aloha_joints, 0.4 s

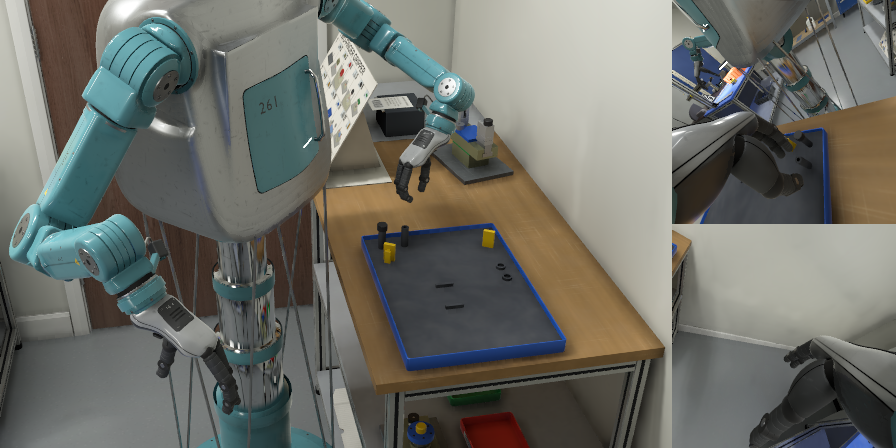R joints -22 29 46 124 53 -83 -15, 287 -482 1093, 0 0 -100, 100 0 0, 96, tips 15 -12 123, 21 106 124, 4 106 125. L joints -19 59 -6 112 90 -74 -89, 221 321 986, 0 1 -100, 21 98 1, 34, tips 15 -22 124, 24 -71 125, 7 -72 125. Torso joints 513. Base. Camera 910 -1150 1888, -44 73 -52, 86 51 -1
[-0.332, 1.036, -0.096, 1.955, 1.564, -1.295, -1.557, 0.36, 0.015, -0.022, 0.124, 0.024, -0.071, 0.125, 0.007, -0.072, 0.125, -0.388, 0.505, 0.801, 2.158, 0.921, -1.450, -0.260, 1.00, 0.015, -0.012, 0.123, 0.021, 0.106, 0.124, 0.004, 0.106, 0.125, 0.513, 0.000, 0.000, 0.000]

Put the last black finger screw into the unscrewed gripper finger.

[-0.146, 0.928, -0.402, 2.038, 1.382, -1.436, -1.628, 0.36, 0.015, -0.022, 0.124, 0.024, -0.072, 0.125, 0.007, -0.072, 0.125, -0.388, 0.504, 0.801, 2.159, 0.921, -1.450, -0.260, 1.00, 0.015, -0.012, 0.123, 0.021, 0.106, 0.124, 0.004, 0.106, 0.125, 0.513, 0.000, 0.000, 0.000]
